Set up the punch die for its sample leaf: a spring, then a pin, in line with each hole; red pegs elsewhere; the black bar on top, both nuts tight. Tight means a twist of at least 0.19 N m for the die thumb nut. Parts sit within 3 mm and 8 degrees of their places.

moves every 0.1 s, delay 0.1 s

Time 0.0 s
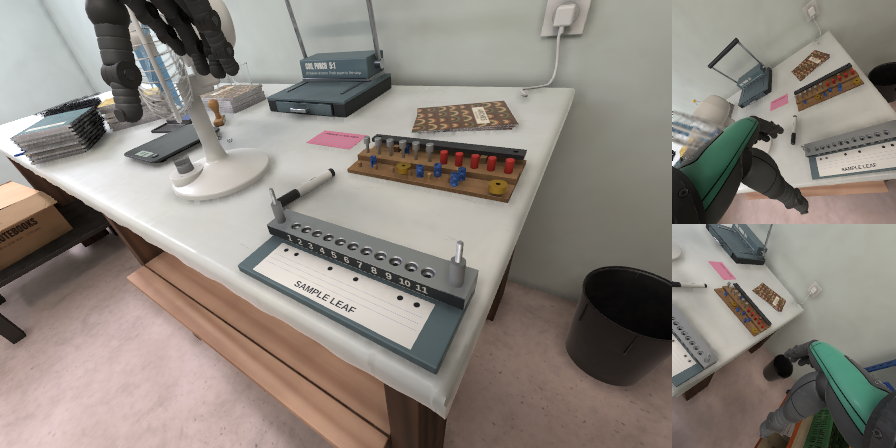C537 R551507281500600501531499595096t515488623i521606624m504606625r487607622l472604602e608498215 L468510318500600500469500405096t515512623i521394624m504394625r487393622l472396602e392510274 E520511

hold
B500503500
B501510501
R499499500 L499500500 B502521501
B503533502
B503544502
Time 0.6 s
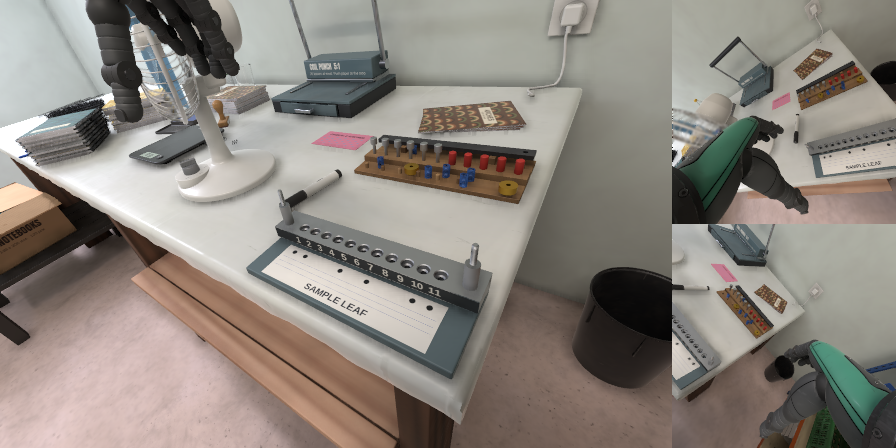C537 R551507281500600501531499595096t515488623i521606624m504606625r487607622l472604602e607498216 L468510318500600500469500405096t515512623i521394624m504394625r487393622l472396602e392510274 E520511

B504553503
B505560503
B505566503
B505570504
B506572504
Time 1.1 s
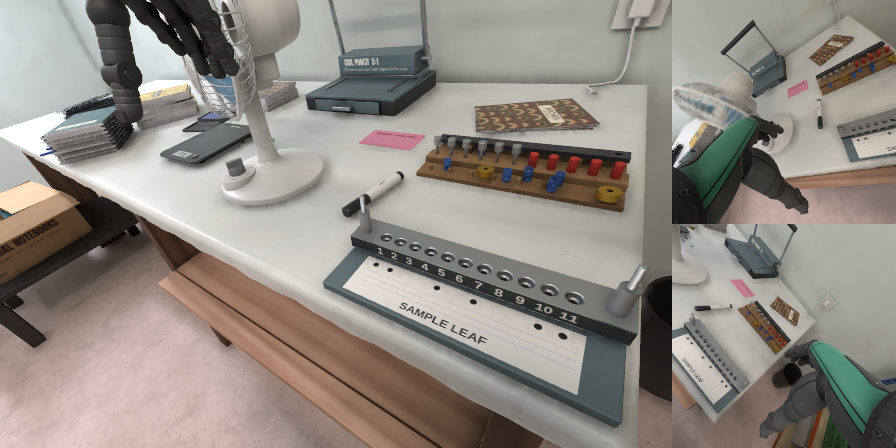C537 R551507281500600501531499595096t515488623i521606624m504606625r487607622l472604602e608498215 L468510318500600500469500405096t515512623i521394624m504394625r487393622l472396602e392510274 E520511

B506573504
B506572504
B505570504
B505565504
B504558503
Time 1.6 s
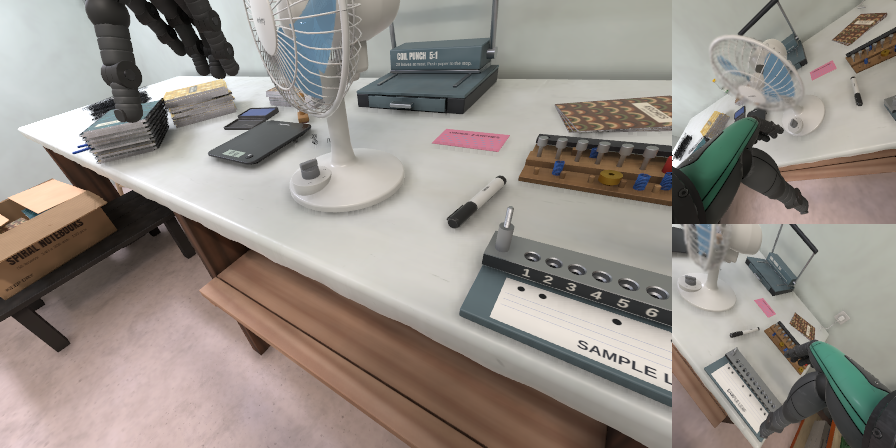C537 R551507281500600501530499595096t515488623i521606624m504606625r487607622l472604602e608498215 L468510318500600500469500405096t515512623i521394624m504394625r487393622l472396602e393510274 E520511

B504550503
B504541502
B503531501
B502519501
B500509501
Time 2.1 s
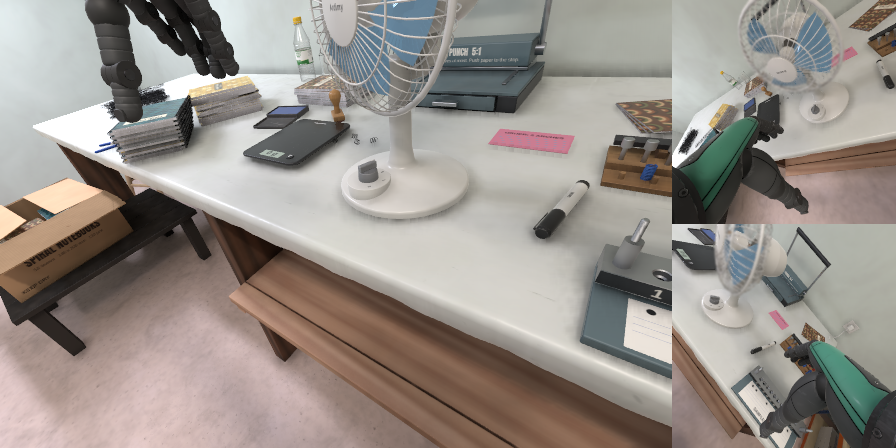C537 R551507281501600500530499595096t515488623i521606624m504606625r487607622l472604602e609498215 L467510318501600500469500405096t515512623i521394624m504394625r487393622l472396602e393510274 E520511

hold
hold
hold
hold
hold
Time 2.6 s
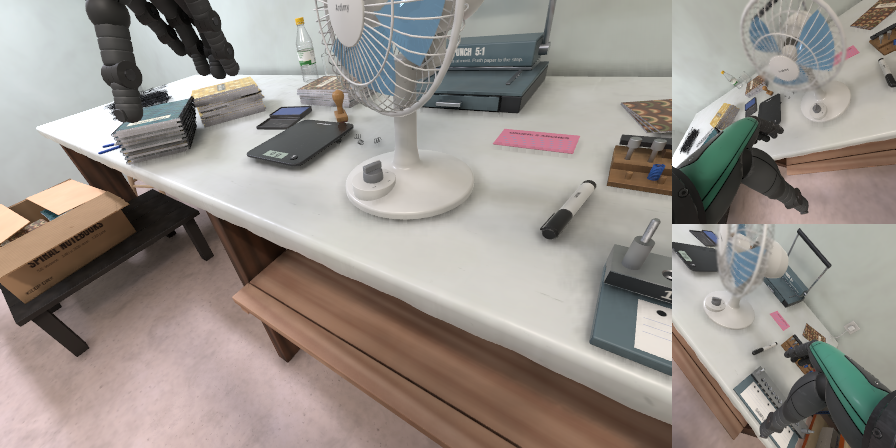C537 R551507281500600501531499595096t515488623i521606624m504606625r487607622l472604602e608498215 L468510318500600500469500405096t515512623i521394624m504394625r487393622l472396602e392510274 E520511

hold
hold
R500497499 L500497499
R499490498e500498505 L499490498501500500500e503499504
R499482497501500500500e499493507 L499481497e504494505
R499474496e498486505 L499473496e505486504
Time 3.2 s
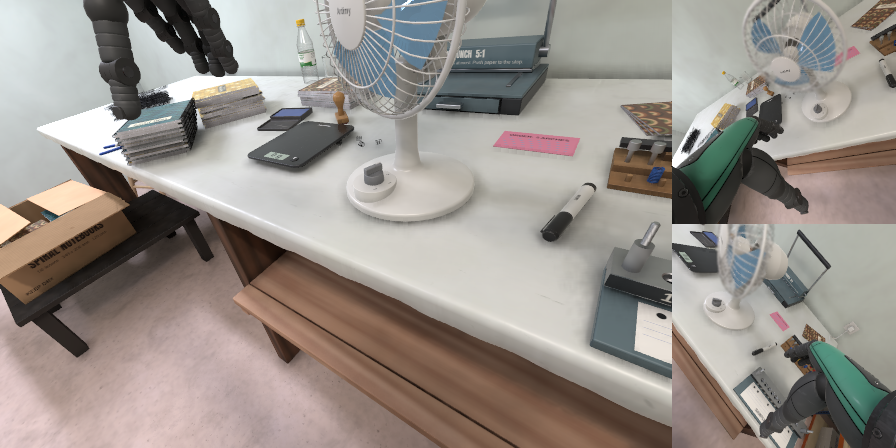C536 R552507282500600501531499595096t515488623i521606624m504606625r487607622l472604602e608500218 L468510319500600501469501405096t515512623i521394624m504394625r487393622l472396602e394513277 E520511

R499471496501500499500e496481503 L499470497501500500500e506482503
R499471498e495479502 L499471498e506480501
R500475500e496479499 L500475500e504480499
R500479501e497479496 L500478500e502480497
R500479500e497479496 L501479500e502481497
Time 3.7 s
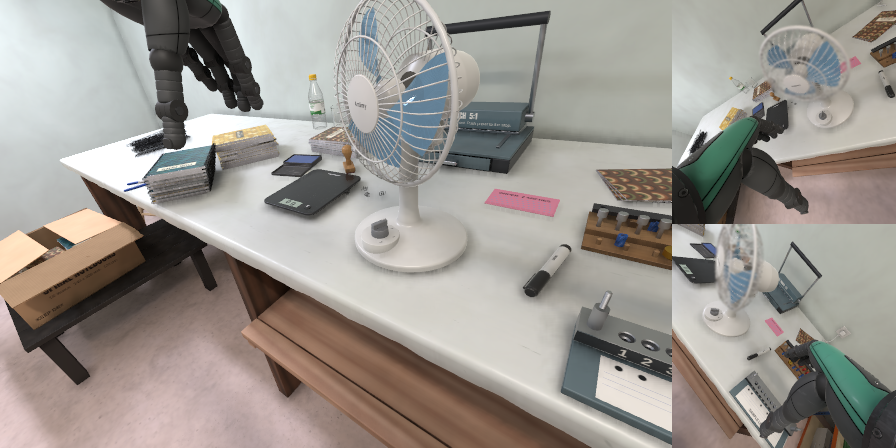C531 R555512289501600502532498595096t515488623i521606624m504606625r487607622l472604602e609509226 L472514327500600502467502405096t515512623i521394624m504394625r487393622l472396602e400522288 E520511

R500478500e497478496 L500477500e503480497
R500476500e497477495 L500476501e503479497
R500478501e497477495 L500478501e503479496
R501478501e496478495 L501479501e504480496
R501480502e497480496 L501480502499500500500e504482497
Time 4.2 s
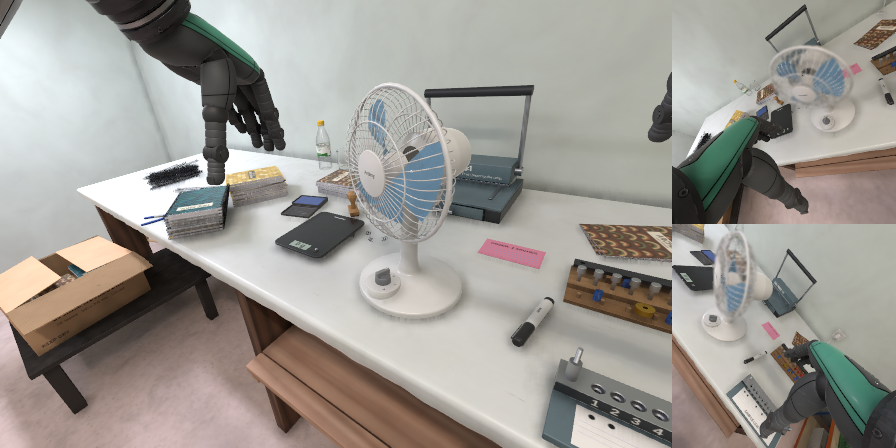C526 R558518298501600502533498594096t515488623i521606624m504606625r487607622l472604602e610515231 L476521337500600502467502406096t515512623i521394624m504394625r487393622l472396602e405529296 E520511

R501483502499500500500e497481496 L501483502e505485498
R501488502e498484496 L501488502e504489497
R501495502e499493499 L500495502e506498501
L500499501e505502502
R500503501 L500503501
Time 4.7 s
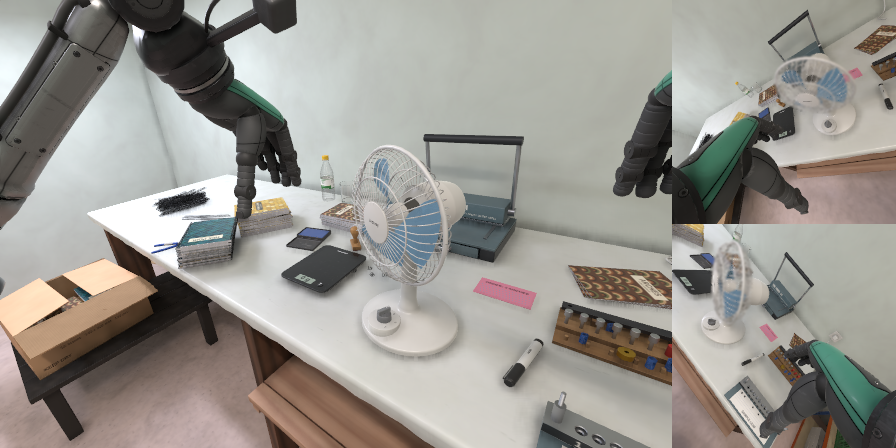C523 R561526304501600501533499594096t515488623i521606624m504606625r487607622l472604602e611522236 L478529344500600500466500406096t515512623i521394624m504394625r487393622l472396602e410538302 E520511

R500498501 L501498501500500500500
R499498499500500500500
hold
R500498499
Ri499500500m500491500r500498500
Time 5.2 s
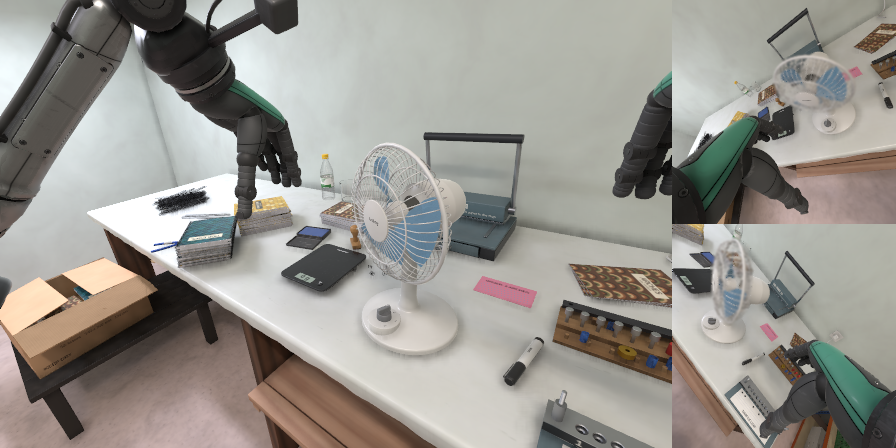C523 R561525304501600501533499594096t515488623i521606624m504606625r487607622l472604602e611521235 L478528343500600500466500406096t515512623i521394624m504394625r487393622l472396602e410537301 E520511

Ri497500500m500470494r500475500l501490505
Ri495500500m501448474r501445484l504460505
Ri495500500m502451454r502442458l507438483
Rm502472458r502464448l506450456
Rr501489464l503478457
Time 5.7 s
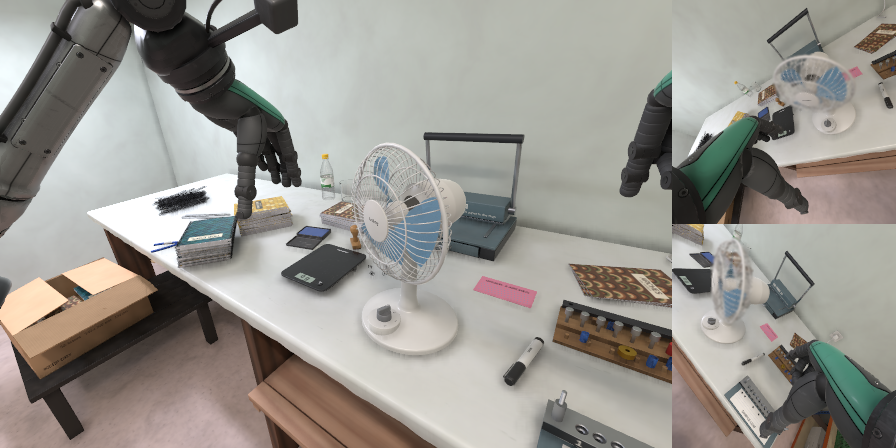C523 R561525304501600501533499594072t515488623i515605624m506545582r489541582l479540585e611521235 L478528343500600500466500406096t515512623i521394624m504394625r487393622l472396602e410537301 E520511

Rl500499477
Rr501500496l500501492
Rl500501497
hold
Rl500500499
R498500500500499501500
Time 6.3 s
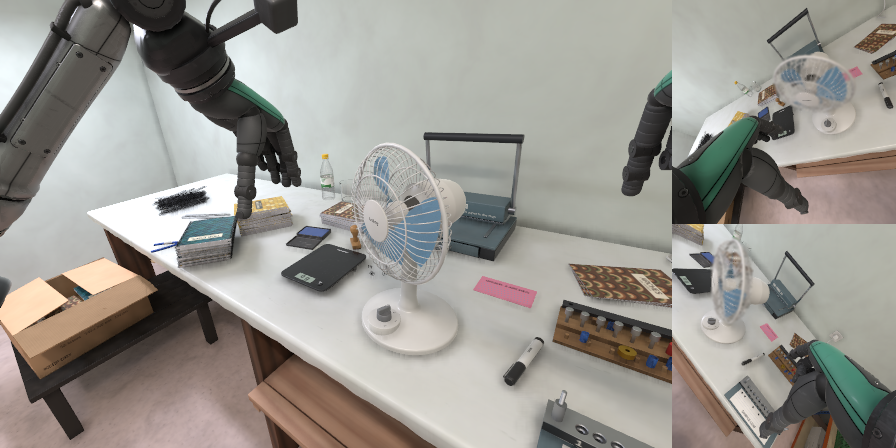C523 R561525304501600501533499594072t515488623i515605624m506544575r491540567l478539561e611521235 L478528343500600500466500406096t515512623i521394624m504394625r487393622l472396602e410537301 E520511

R496502501499498503500
R494505502499496504500
R491507503499495506500e501501498
R488509503499494508500e503501495
R485509503499492510500e503503496
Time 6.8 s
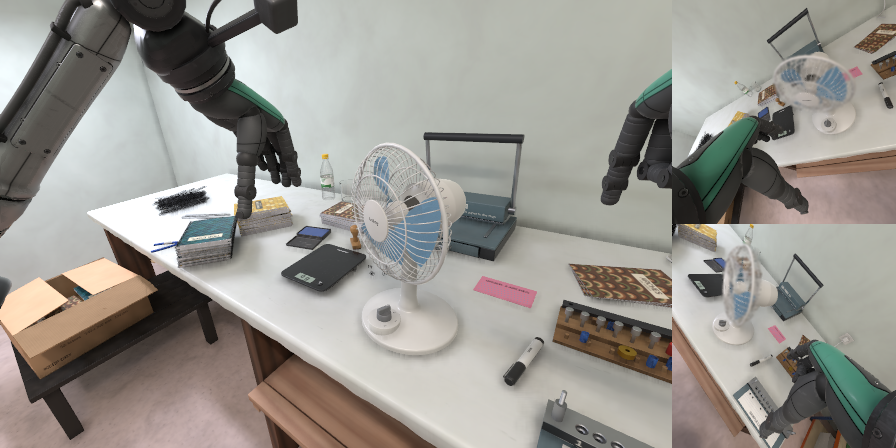C523 R557528305493600499526503596072t515488623i515605624m506544575r491540567l478539560e612522235 L478528343500600500466500406096t515512623i521394624m504394625r487393622l472396602e410537301 E520511

R482510504498491513500e504507497
R479510504498490515500e505506496
R476510504498490518500e505507495
R474509503499490520500e506507493
R473506503499491524500e506509493
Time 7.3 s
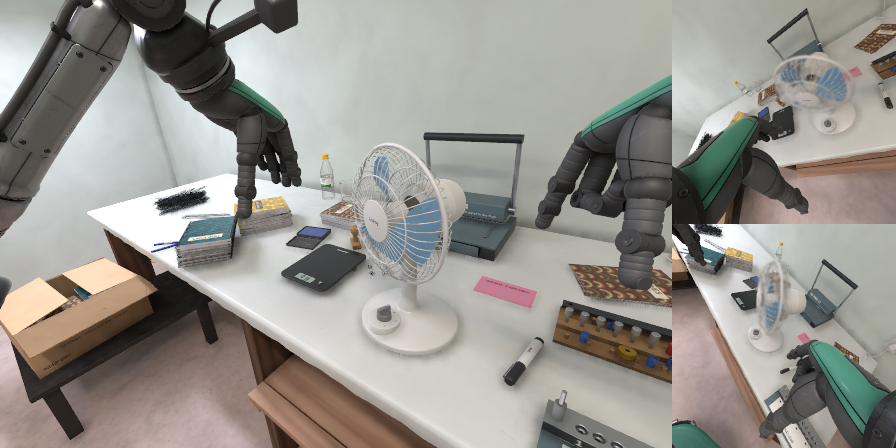C523 R545533307467594492508511599072t515488623i515605624m506544575r491540567l478539560e614525233 L478528343500600500466500406096t515512623i521394624m504394625r487393622l472396602e410537301 E520511

R473502503499492526500e507511492
R474497504500494529500e507511491
R477491506500496532500e507510490
R481486509500499535500e507510489
R488482513501502536500e507512489
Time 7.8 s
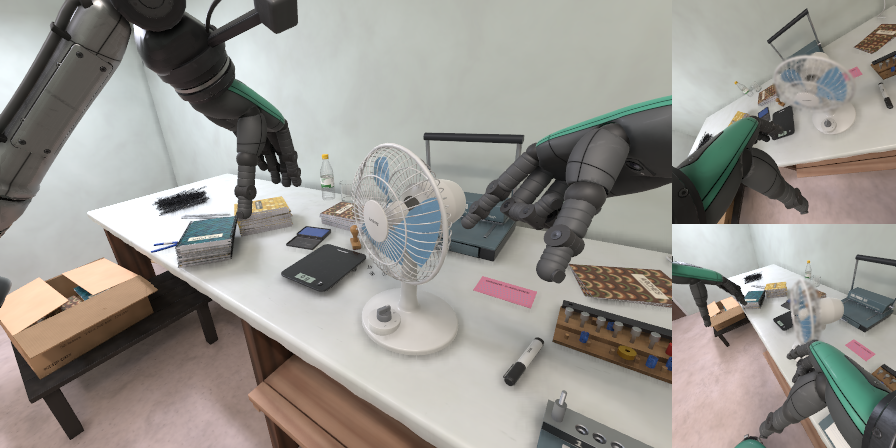C523 R531529309427567487492511599072t515488623i515605624m506544575r491540567l478539560e617530229 L478528343500600500466500406096t515512623i521394624m504394625r487393622l472396602e410537301 E520511

R496477518501506538500e507512488
R507476523500511539500e507511487
R521475529500515540500e507512486
R535478535499520540500e506513487
R550485539498525539500e506512485
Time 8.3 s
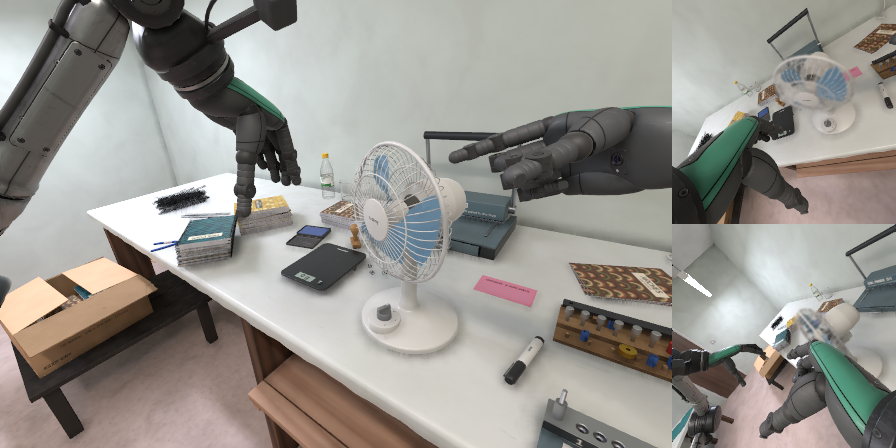C523 R536515322400507505505508600072t515488623i515605624m506544575r491540567l478539560e620535223 L478527343500600500466500406096t515512623i521394624m504394625r487393622l472396602e410537301 E520511

R566495541495530538500e506511483
R581509540493535536500
R593524537491539534500e505510483
R602540529488542531500e504509484
R610556517484545529500e504509482
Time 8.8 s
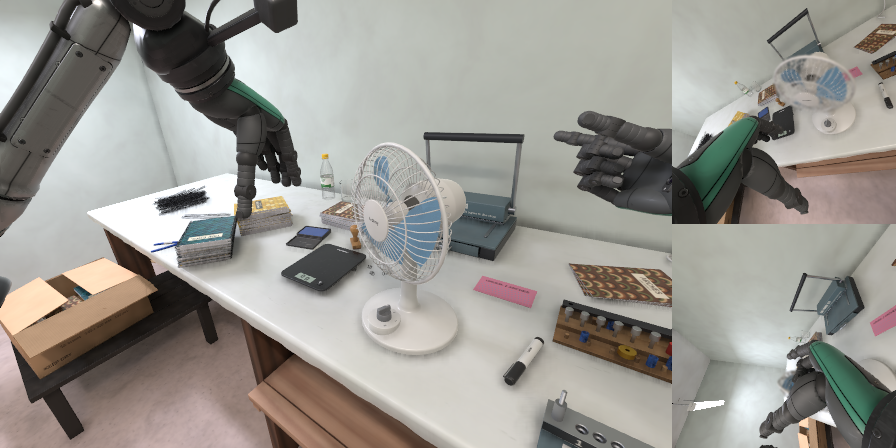C523 R578520344433457560549536580072t515488623i515605624m506544575r491540567l478539560e622541215 L478528343500600500466500406096t515512623i521394624m504394625r487393622l472396602e410537301 E520511

R616566502481547528500e503508484
R623568485480549529500
R628562466482552532500
R629552447486556535500
R622544428490558539500
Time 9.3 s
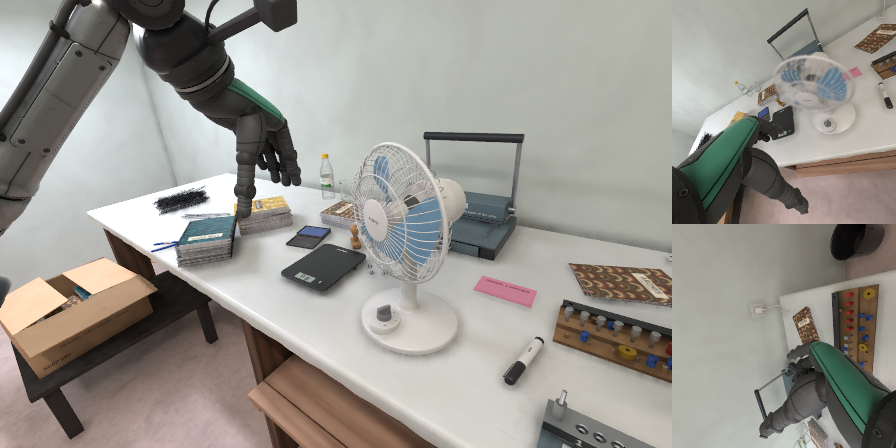C523 R643551335525470592555582511072t515488623i515605624m506544575r491540567l478539560e623544207 L478528343500600500466500406096t515512623i521394624m504394625r487393622l472396602e410537301 E520511

R604539415494558542500
R578538411499556544500
R550535420505551544500
R527530436513547544500
R511525454521544542500
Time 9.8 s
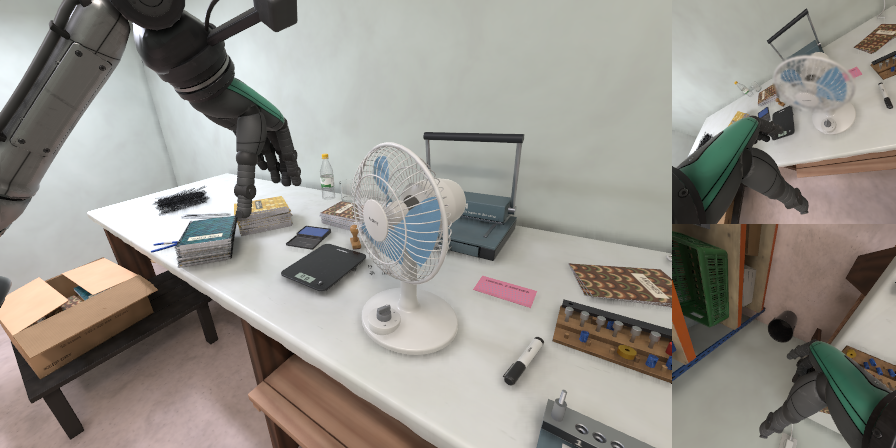C523 R681573294591521535479598494072t515488623i515605624m506544575r491540567l478539560e623543201 L478528343500600500466500406096t515512623i521394624m504394625r487393622l472396602e410537301 E520511

R500519470525542539500e500496494
R494514482526541536500e500495496
R491507490526539534500e500496495
R489503495524536533500e500498495
R489498497521534531500e500498495
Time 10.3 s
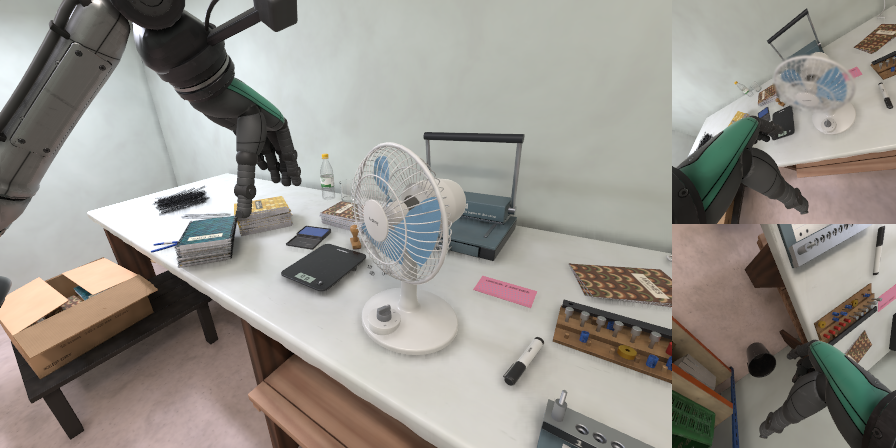C523 R677581283571571496445558559072t515488623i515605624m506544575r491540567l478539560e623542199 L478528343500600500466500406096t515512623i521394624m504394625r487393622l472396602e410537301 E520511

R489494500518531529500
R490491502516528527500
R491489503515525526500
R493487503513523524500
R495487503511520521500
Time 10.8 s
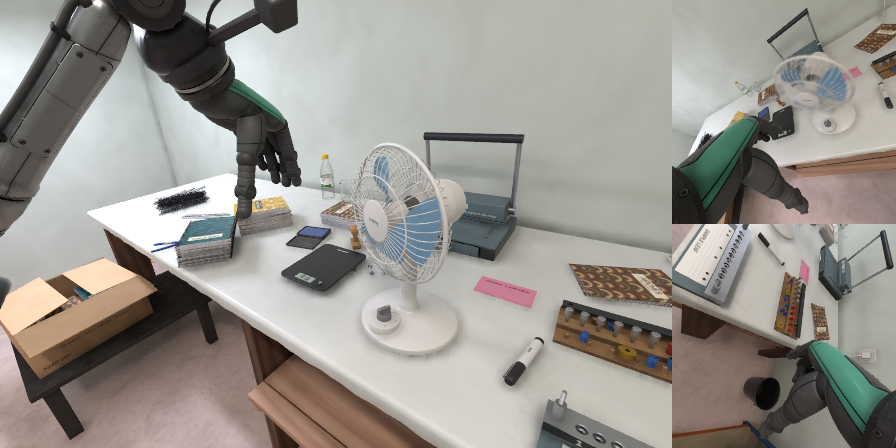C523 R671578284527596496464514592072t515488623i515605624m506544575r491540567l478539560e623542197 L478528343500600500466500406096t515512623i521394624m504394625r487393622l472396602e410537301 E520511

R496487503509516518500
R497488503507513515500
R498490502506510512500
R498492502504508509500
R499495501503505506500
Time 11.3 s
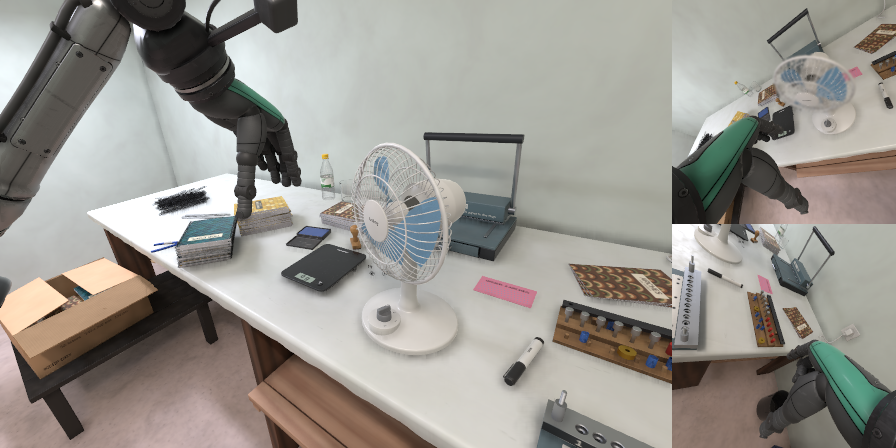C523 R669573285502600505484496599072t515488623i515605624m506544575r491540567l478539560e623542196 L478528343500600500466500406096t515512623i521394624m504394625r487393622l472396602e410537301 E520511

hold
hold
R500500499500500500500
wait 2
R500499500 B502503498
B507510495
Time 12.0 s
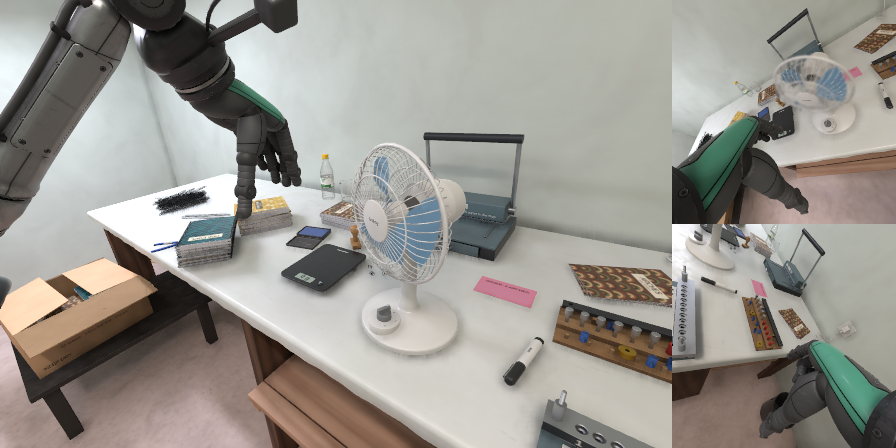C523 R668572286499600506487494599072t515488623i515605624m506544575r491540567l478539560e623542196 L478528343500600501466501406096t515512623i521394624m504394625r487393622l472396602e410537302 E520511

B513519489
B520527484
B526535480
B531542476
B535548473
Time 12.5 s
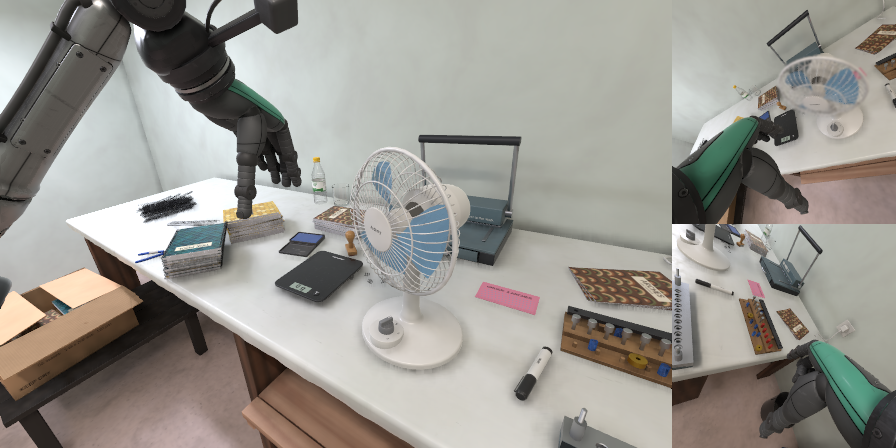C523 R668572286499600506487494599072t515488623i515605624m506544575r491540567l478539560e623542196 L478528343500600501466501406096t515512623i521394624m504394625r487393622l472396602e410537302 E520511

B539553469
B542556468
B543558466
B543558466
B543558466
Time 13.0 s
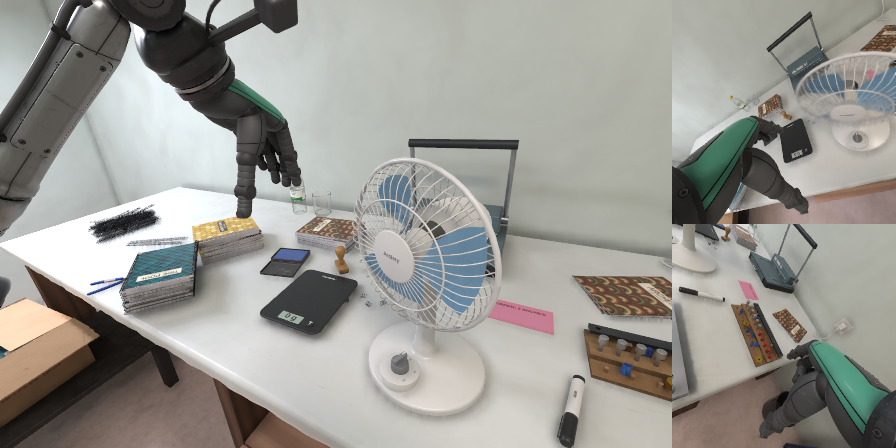C523 R668572286499600506486494599072t515488623i515605624m506544575r491540567l478539560e624542196 L478528343500600500466500406096t515512623i521394624m504394625r487393622l472396602e410537301 E520511

B542556467
B540553469
B536549472
B532543475
B526537479
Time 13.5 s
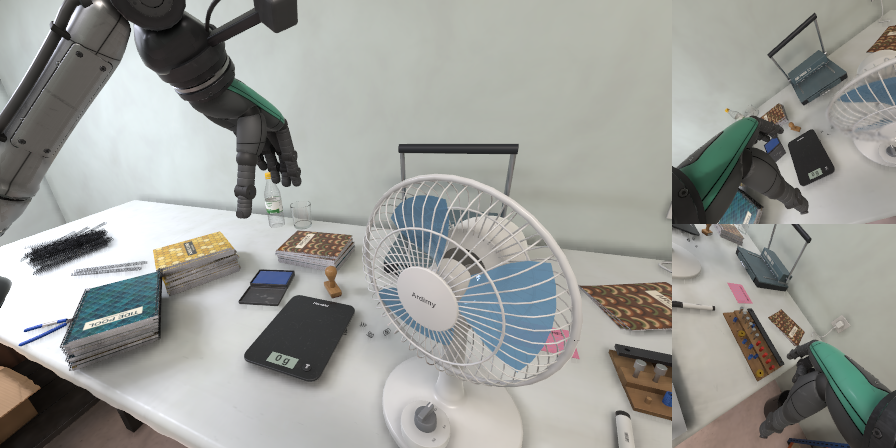C523 R668572286499600506486494599072t515488623i515605624m506544575r491540567l478539560e624542195 L478528343500600500466500406096t515512623i521394624m504394625r487393622l472396602e410537301 E520511

B521529483
B515521488
B509511493
hold
hold
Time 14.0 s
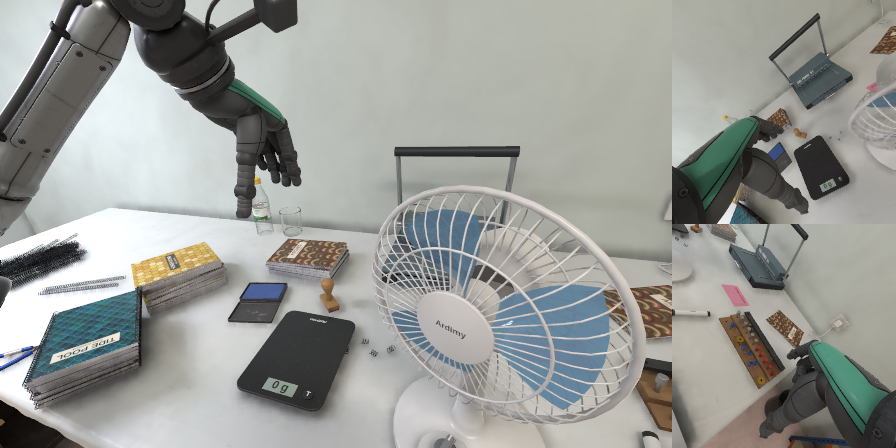C524 R668572286499600506486494599072t515488623i515605624m506544575r491540567l478539560e624542195 L478528343500600500466500406096t515512623i521394624m504394625r487393622l472396602e410537301 E520511

hold
hold
hold
hold
hold
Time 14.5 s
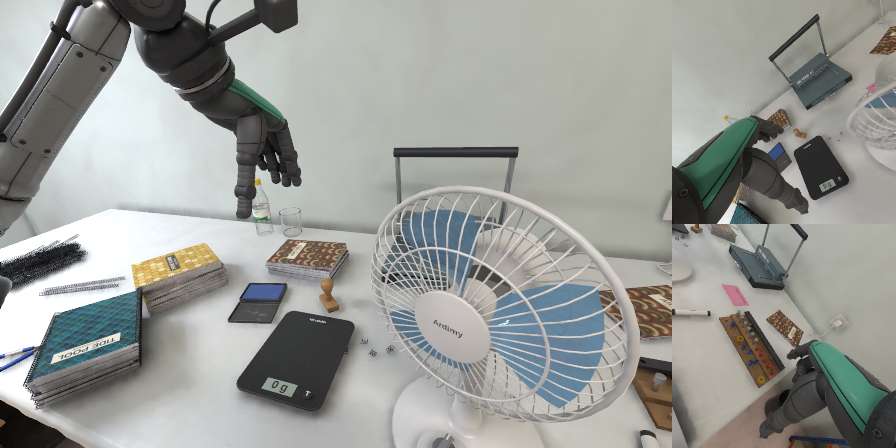C523 R668572286499600506486494599072t515488623i515605624m506544575r491540567l478539560e624542196 L478528343500600500466500406096t515512623i521394624m504394625r487393622l472396602e410537301 E520511

hold
hold
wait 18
E499500
E488502
E466507
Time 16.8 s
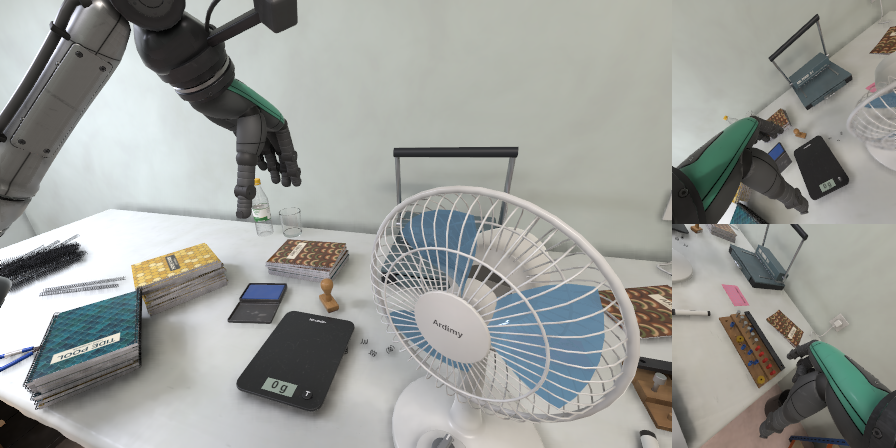C523 R668572287499600506486494599072t515488623i515605624m506544575r491540567l478539560e624542197 L478528343500600500467500406096t515512623i521394624m504394625r487393622l472396602e409537301 E520511

E436513
E403520
E374526
E350531
E335534
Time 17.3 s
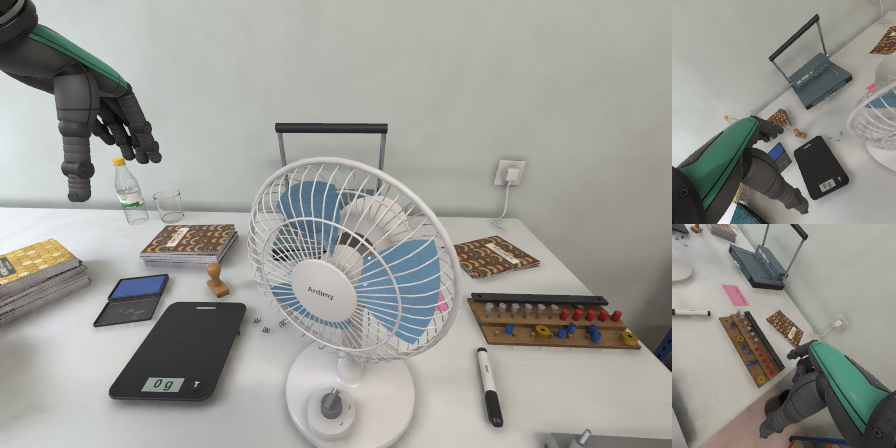C530 R623569355497600505443494582072t515488623i515605624m506544575r491540567l478539560e624539255 L427525321500600500512500401096t515512623i521394624m504394625r487393622l472396602e386535252 E492517

E328535
E330534
E341532
E360529
E387523
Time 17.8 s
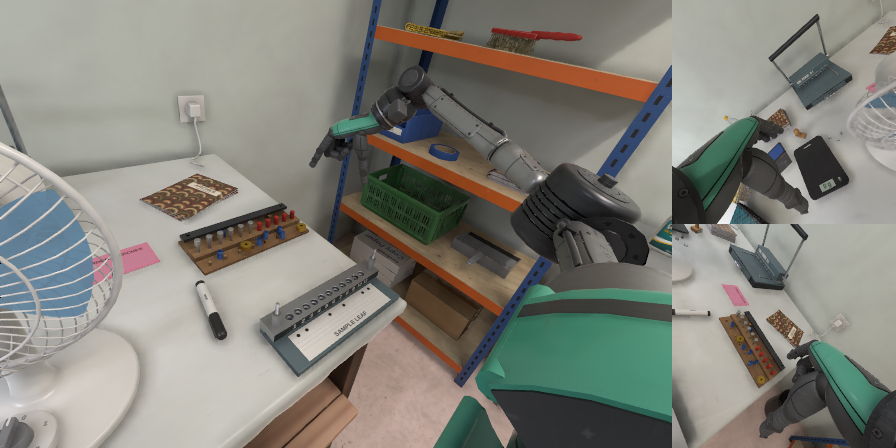C533 R487568404494600501401494513072t515488623i515605624m506544575r491540567l478539560e562537337 L381523237500600500582500442096t515512623i521394624m504394625r487393622l472396602e403533160 E444527

E419517
hold
hold
hold
hold
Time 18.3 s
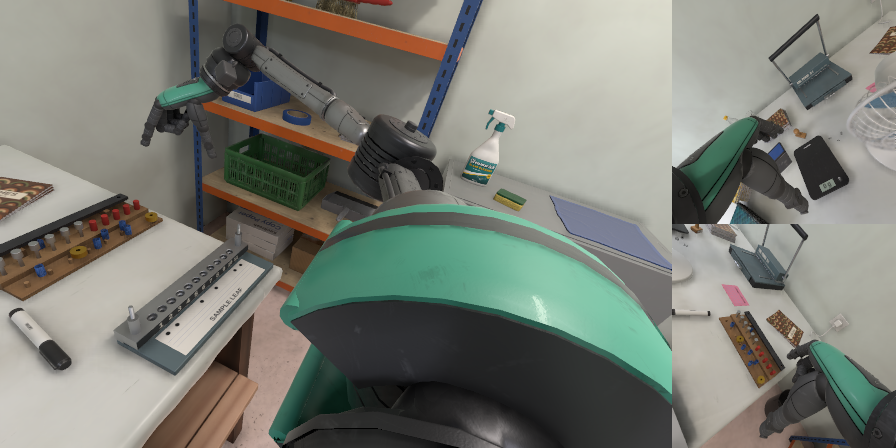C533 R437568394494600499401494485072t515488623i515605624m506544575r491540567l478539560e528537350 L383523203500600500595500468096t515512623i521394624m504394625r487393622l472396602e426533135 E428530

hold
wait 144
R495497497500507500500t500504501i500490502
R490495494500514500500t500510502i500484502
R486496492500519500500t500511501i500485501
R485500491500520500500t500513500i500489500
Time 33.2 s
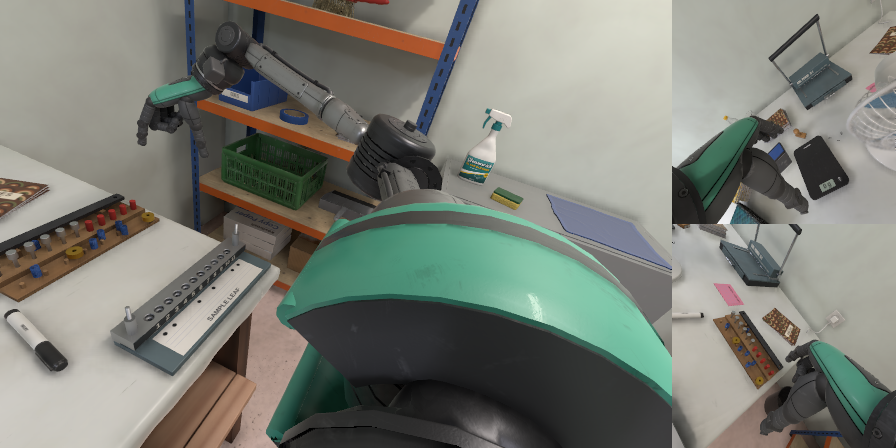C533 R434567392494600500400494497058t515495625i515592626m506544575r491540567l478539560e529537350 L383523203500600500595500468096t515512623i521394624m504394625r487393622l472396602e426533135 E428530

R483503491501520500500t500510500i500489500
R483505490501519500500t500511500i500489500
R483507490500519500500t500511500i500489500
R484509491500520500500t500510500i500488500
R485510492500520500500t500510500i500494500
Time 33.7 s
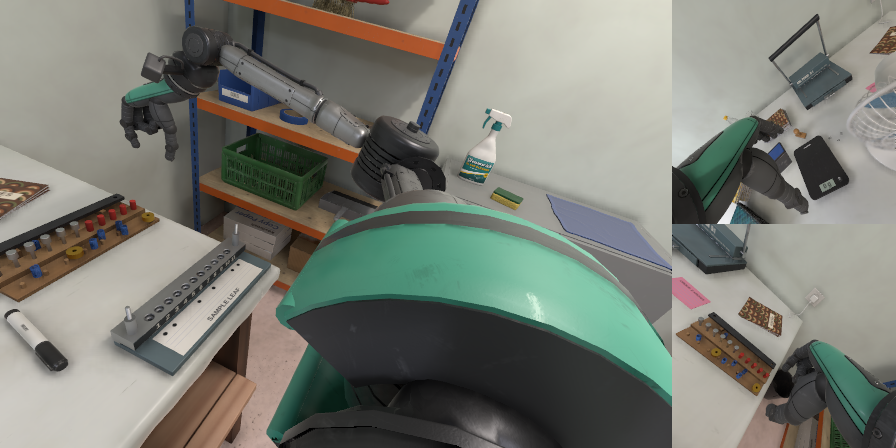C533 R426569388495600502405494530032t515513625i515575626m506544575r491540567l478539560e529538350 L383523203500600500595500468096t515512623i521394624m504394625r487393622l472396602e426533135 E428530

R486512492501520500500t500509500i500494500
R488514493501520500500t500509500
R489515493501520500500t500509498i501486497m500500499r500500499l501500499
R490515494500520501500t500501500i500499500m499500500
R491516494500519501500t500501500m499500500
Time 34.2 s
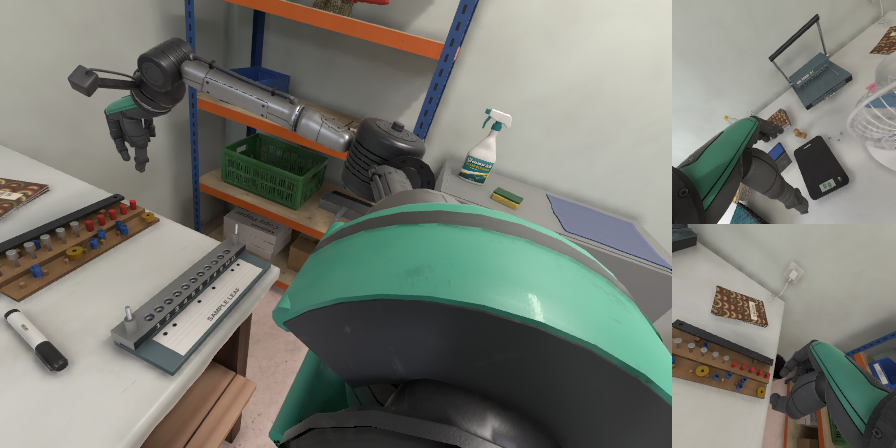C533 R420575384495600504421494561011t515527624i516562624m506543574r491540566l479539560e524539350 L383523203500600500595500468096t515512623i521394624m504394625r487393622l472396602e426533135 E428530

R492517496500519500500m500500501
R493517496500520500500e484501499
R494518497501520500500
R495518497501520500500m500500499
R496520497500520500500
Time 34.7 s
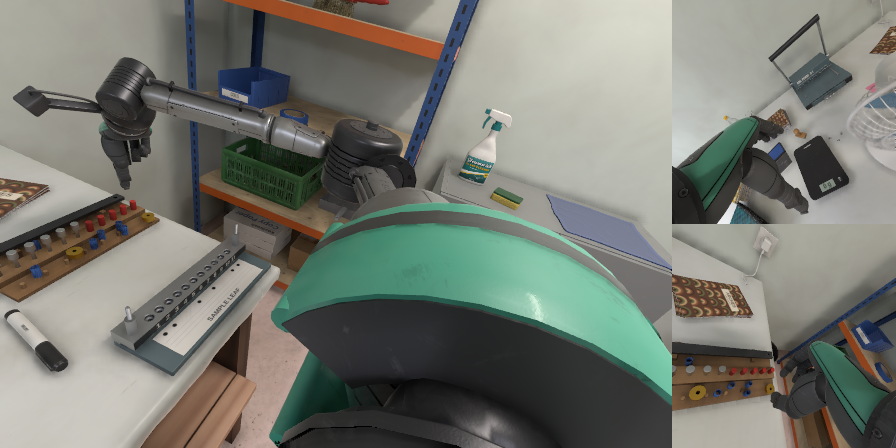C533 R416584383496600505445493584014t515526624i515567626m506543575r491540566l479539559e516541350 L383523203500600500595500468096t515512623i521394624m504394625r487393622l472396602e426533135 E428530

R496519498500520500500
R497519498501519500500
R497519498501519500500
R498519499500519500500
R499519499500520500500
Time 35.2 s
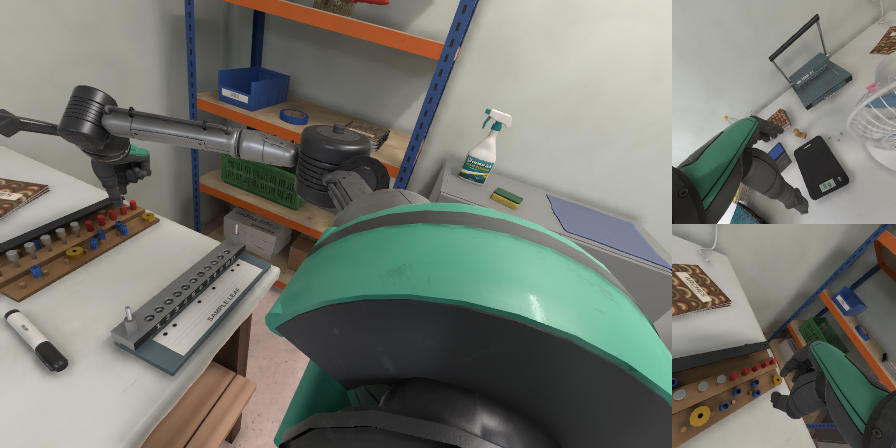C533 R414594381498600506477494597014t515526624i515567626m506544574r491540566l479539559e506544348 L383524203500600500595500468096t515512623i521394624m504394625r487393622l472396602e426533135 E428530

R499519499500520499500e477505492
R499519499501519499500e477505492
R499518500501515500500e481505493
R500516500500511500500
R500510500500506500500
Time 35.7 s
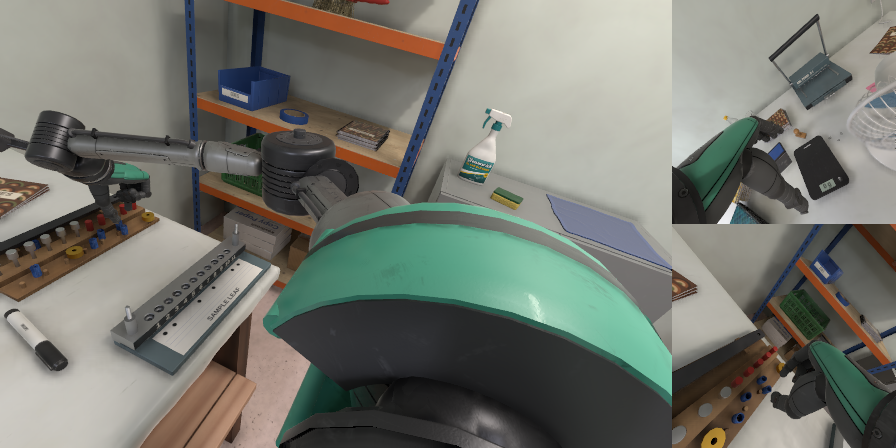C533 R414604381500600506507494600014t515526624i515567626m506544574r491540566l479539559e497547344 L383523203500600500595500468096t515512623i521394624m504394625r487393622l472396602e426533135 E428530

R501506500
hold
hold
hold
R500507499t500505500i500494500
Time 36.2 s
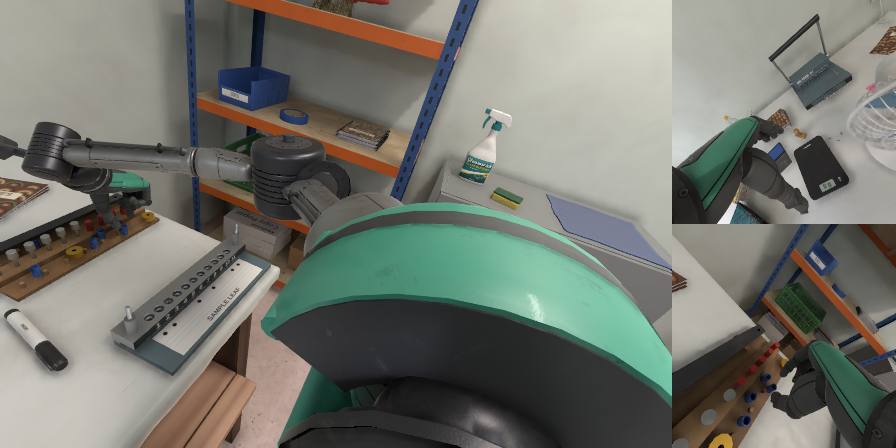C533 R414606381501600506511494599014t515526624i515567626m506544574r491540566l479539559e496548344 L383523203500600500595500468096t515512623i521394624m504394625r487393622l472396602e426533135 E428530

R499514498
R499514498t500505500i501493500
R499507499t500504500i501493500
R500502499t500504500i501494500
Rt499504500i500493500
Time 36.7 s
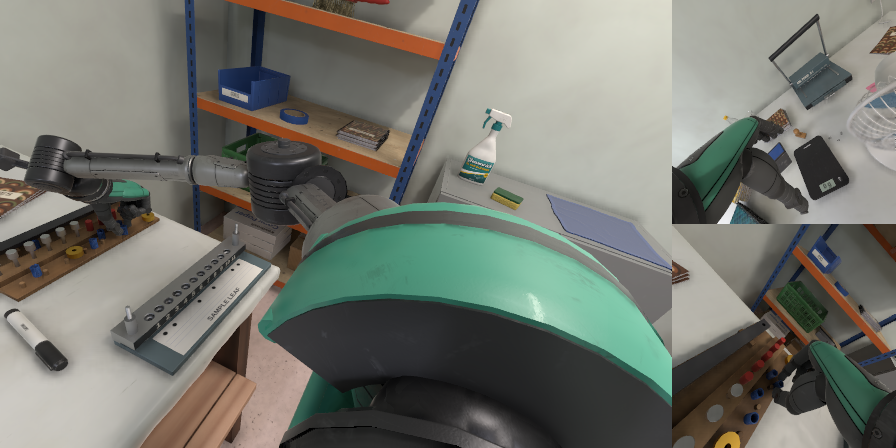C533 R413611381501600506511494599003t515533624i516557626m506543574r491540566l479539559e495550343 L383523203500600500595500468096t515512623i521394624m504394625r487393622l472396602e426533135 E428530

R501500500t500502500i500496499
R501499500t500506498i501492497m500500499r499501499l500500499
R501491500500498500500t501509497i501491496m500500497r500500497l500500497
R501482500500494500500r500500497
R505478499500488500500t501511497i501490497m500500497r500500497l501500497
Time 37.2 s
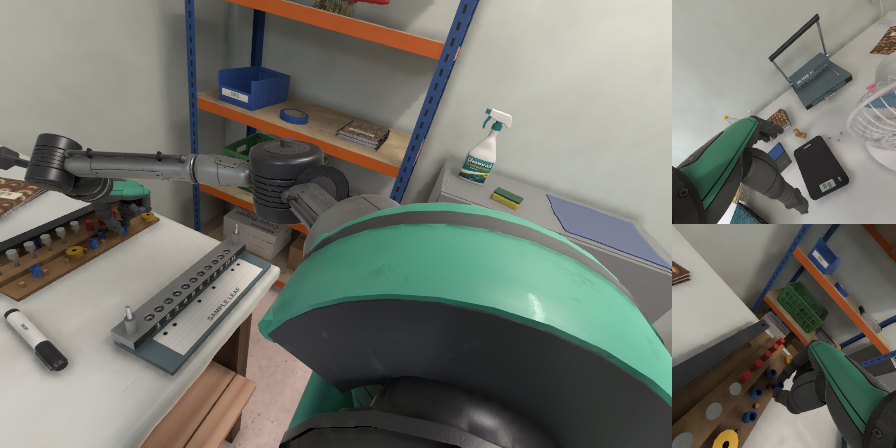C533 R414608381501600506507494600001t515533624i516555626m506544571r490540563l479539557e497548344 L383523203500600500595500468096t515512623i521394624m504394625r487393622l472396602e426533135 E428530

R510480498499483500500m500500497r500500497
R515484498499480500500i502490497m500500497r500500497l501501498
R517487498499479500500t501509497m500500497r500500497l500500498
R520490497500479500500
R521491497499480500500m500500497r500501497l500500498
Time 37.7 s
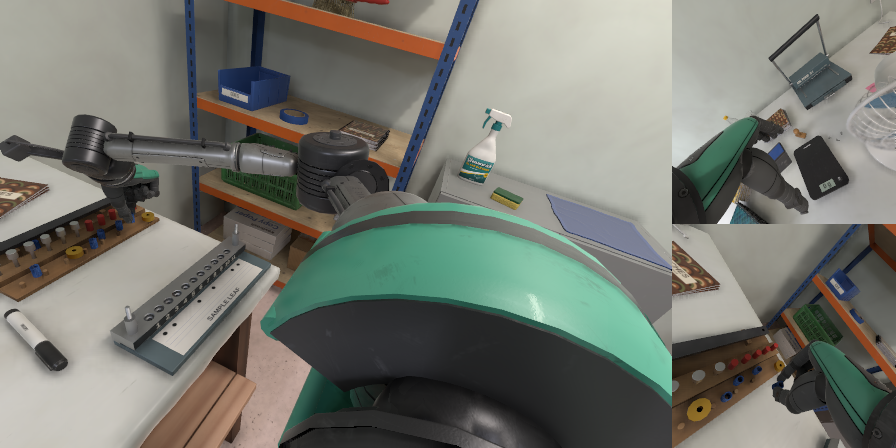C533 R421600380499600506474493596001t515534624i517555626m506544567r491540559l479539554e514545349 L383523203500600500595500468096t515512623i521394624m504394625r487393622l472396602e426533135 E428530

R522493497499480500500
R521495497499480500500m500500497l500501499
R522496497499479500500m500501498r499501499l500501499
R522496497499479500500
R522496497499480500500
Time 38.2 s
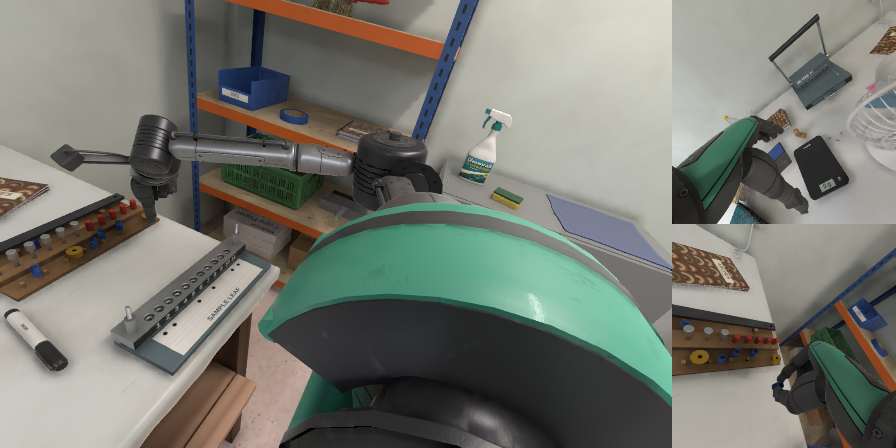C533 R431597378497600505442494581001t515534624i517555626m506545564r490541557l479540552e533541350 L383523203500600500595500468096t515512623i521394624m504394625r487393622l472396602e426533135 E428530

R522497497499480501500t502510498m500501499r500502499l500501499
R522497497499480501500
R522498497499479500500
R522498497500479500500
R522498498500480500500
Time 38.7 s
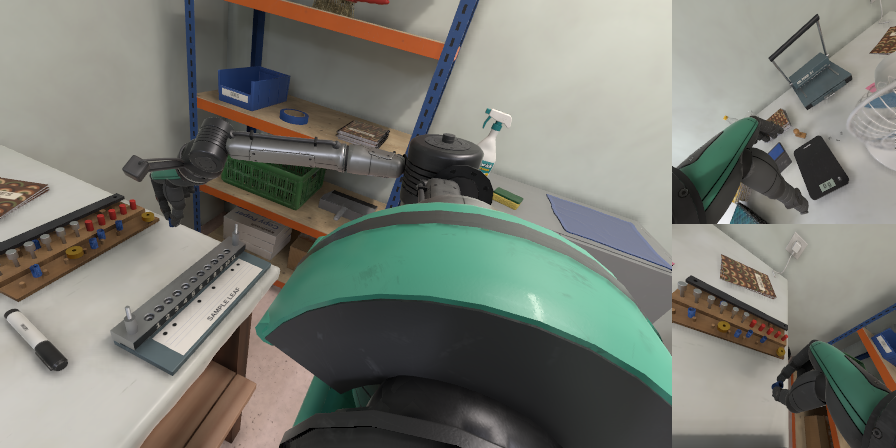C533 R442596376495600504417494556002t516534625i517555626m506546563r490543556l478541551e548537346 L383523203500600500595500468096t515512623i521394624m504394625r487393622l472396602e426533135 E428530

R522498497499480500500
R521499497499479500500e519497492
R522500497499479500500e518500492
R522499497500479500500
R522499497500479500500
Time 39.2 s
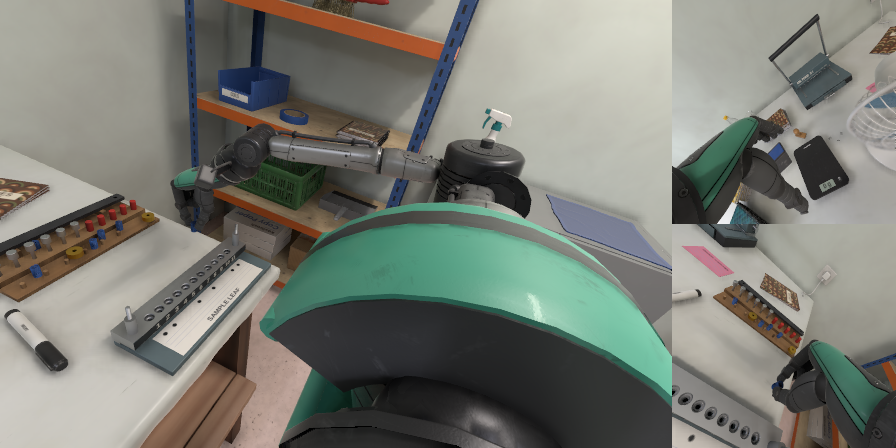C533 R453596375494600502403494524002t516534625i517555626m506546563r490543556l478541551e558536342 L382524203500600500595500468096t515512623i521394624m504394625r487393622l472396602e426533135 E428530

R522501497500479500500
R521501497499479500500
R521502497499479500500
R521504497499479500500
R520507497500480500500
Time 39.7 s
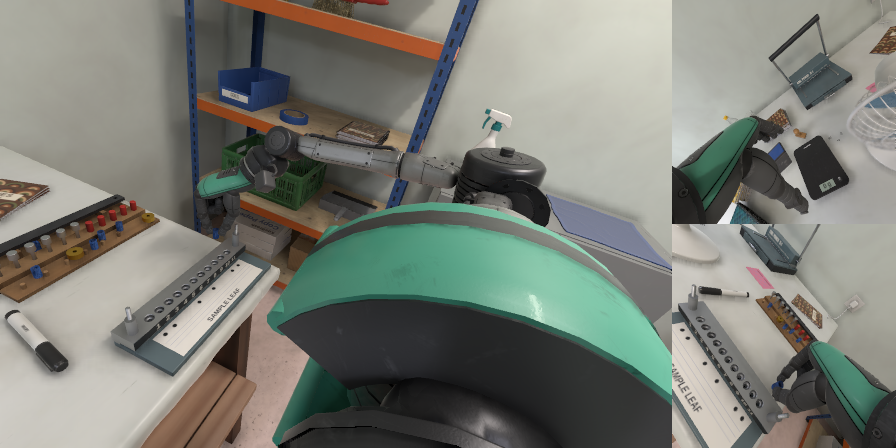C533 R463597374494600499401494489002t516534625i517555626m506546563r490543556l478541551e563537340 L382524203500600500595500468096t515512623i521394624m504394625r487393622l472396602e426533135 E428530

R514511498500484500500
R508514499500488500500
R503511499
R501506499
R500502500
